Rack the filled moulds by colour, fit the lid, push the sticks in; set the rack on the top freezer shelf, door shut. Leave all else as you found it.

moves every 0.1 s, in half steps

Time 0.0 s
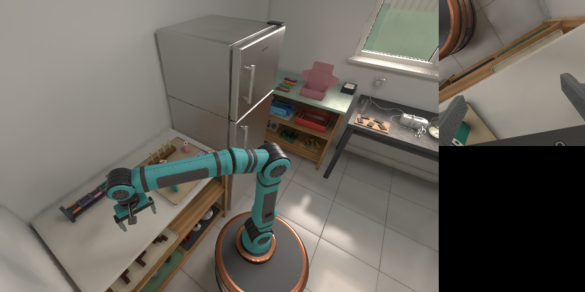C542 R422693351500600500420500440110

R502498499
B502505500
B507517500
R502498499 B514532500
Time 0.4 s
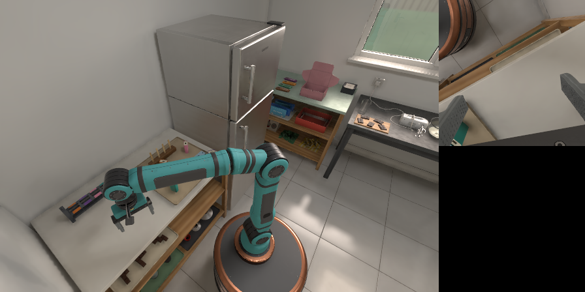C542 R419692350500600500420500440110

B518543500
B519546500
B516539501
B510525501
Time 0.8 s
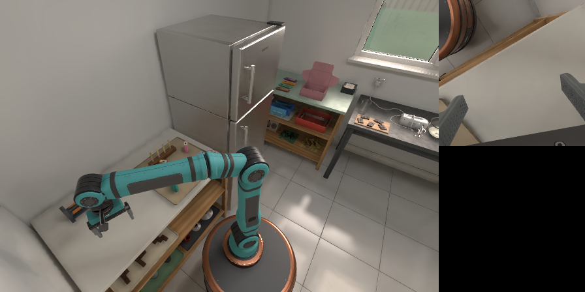C542 R400693345501600500420501440110

hold
hold
hold
hold
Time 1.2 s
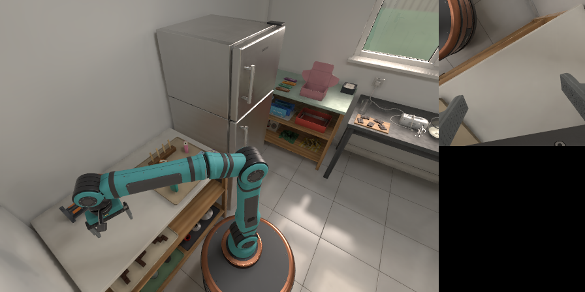C542 R400692345500600500420500440110

hold
hold
hold
R510498518500498500460
R518498540500494500460
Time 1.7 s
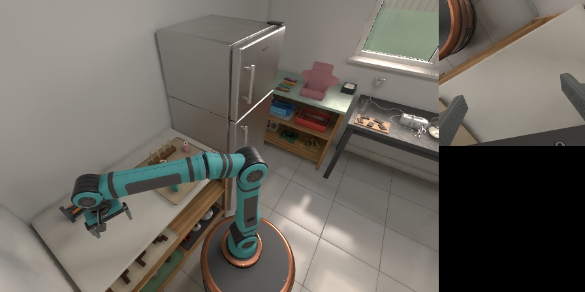C542 R400693345500600500420500440102

R531498576500488500460
R543496603500484500477
R549496622501480502500
R553496632501480502500
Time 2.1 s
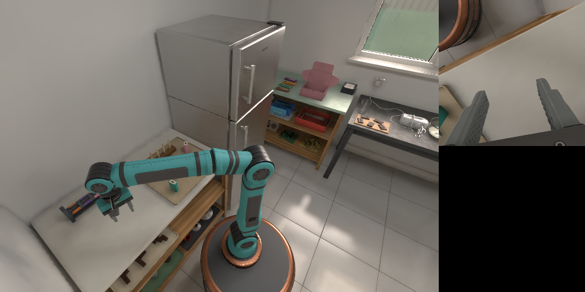C542 R405693360500600500425500433058

R553498632501480502500
R553498632502480499500
R553498632502480499500
R552496634502480499500
